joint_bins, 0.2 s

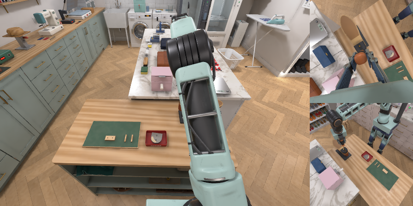R joints -16 47 -27 56 5 83 103, 642 -28 335, -5 -24 -97, -96 29 -2, 31. Torso joints 445. Base. Camera 2 136 765, 72 1 -69, 2 -100 0

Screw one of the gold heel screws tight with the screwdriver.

134 139 125 107 139 147 159 0 128 128 128 128
